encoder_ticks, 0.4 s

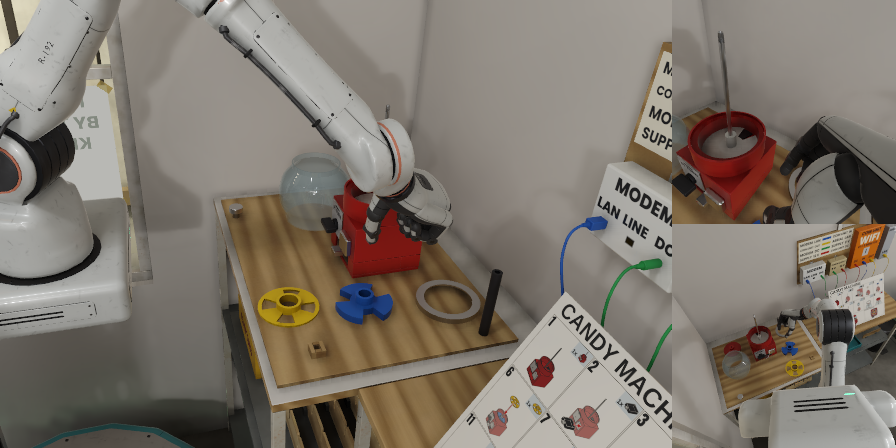R joints 24 26 107 49 53 -88, 637 -54 159, -9 41 -91, 98 22 1, 30, tips 21 31 177, 22 102 178, 9 62 106, -14 57 94, -30 56 85. Torso joints 589. Base. Camera 248 -882 701, 28 81 -51, 95 -30 5
2319,2345,3268,2604,2648,1049,30,21,31,177,22,102,178,9,62,106,-14,57,94,-30,56,85,589,0,0,2048

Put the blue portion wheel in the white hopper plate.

2382,2393,3305,2659,2631,935,30,21,30,177,21,102,178,9,62,106,-14,56,93,-30,55,85,589,0,0,2048
